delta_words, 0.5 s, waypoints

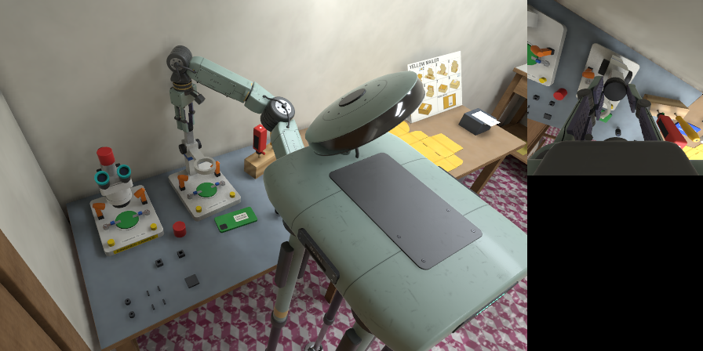R -233 767 1060, 1 100 -1, 52 0 85, 37. Base. Camera 1036, 4 69 72, 100 -6 0

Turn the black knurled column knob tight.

R right 0 tipaway 1 cw 63 tipright 1 close 4 B500500500
